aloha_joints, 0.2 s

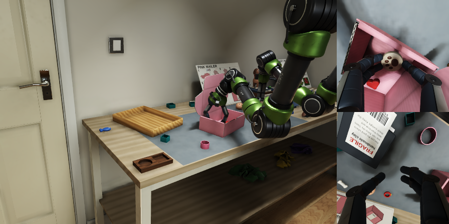R joints 2 14 112 -33 -99 -137, 545 -295 929, -1 0 -100, -52 85 0, 33, tips 0 -25 146, 12 24 146, -12 24 147. L joints -26 11 101 -35 -92 -124, 534 70 853, 0 0 -100, 79 62 0, 40, tips 0 28 145, 12 -29 147, -12 -29 146. Torso joints 598. Base. Camera -257 910 1277, 78 -54 -32, -56 -83 3
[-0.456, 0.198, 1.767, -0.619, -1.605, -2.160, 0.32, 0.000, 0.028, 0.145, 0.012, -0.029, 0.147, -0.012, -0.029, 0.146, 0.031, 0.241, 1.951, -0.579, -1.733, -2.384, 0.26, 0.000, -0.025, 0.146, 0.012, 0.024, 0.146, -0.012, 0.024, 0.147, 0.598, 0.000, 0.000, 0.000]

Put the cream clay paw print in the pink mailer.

[-0.457, 0.179, 1.715, -0.619, -1.545, -2.116, 0.20, 0.000, 0.021, 0.144, 0.012, -0.022, 0.146, -0.012, -0.023, 0.145, 0.031, 0.241, 1.951, -0.579, -1.732, -2.384, 0.26, 0.000, -0.025, 0.146, 0.012, 0.024, 0.146, -0.012, 0.024, 0.147, 0.598, 0.000, 0.000, 0.000]
